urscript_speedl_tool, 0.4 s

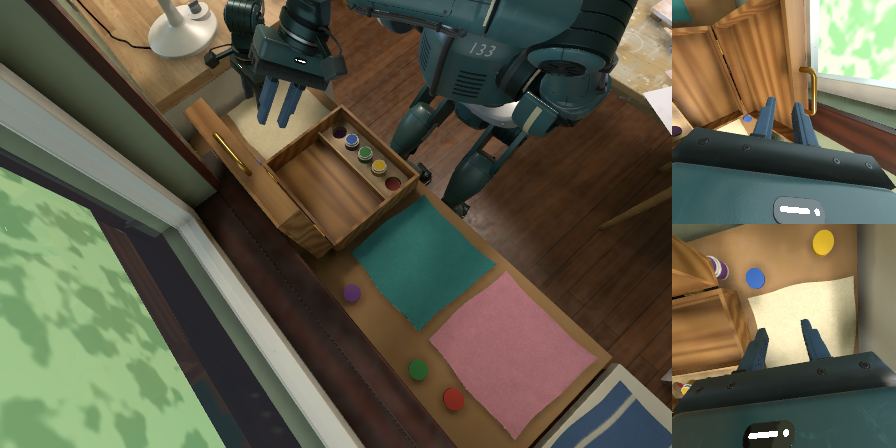R -282 673 602, -19 97 -16, -65 -1 76, 46. L -146 428 346, -50 77 -38, -78 -60 -18, 24. Base. Camera 829, -10 93 34, 99 10 0

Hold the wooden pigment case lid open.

speedl(in_tool([0.000, 0.000, 0.000, 0.00, 0.00, 0.00]), a=5) # right
rq_move(148) # right
speedl(in_tool([0.003, 0.090, 0.055, -0.14, 0.08, -0.63]), a=5) # left
rq_move(200) # left
set_base([0.000, 0.000, 0.000])
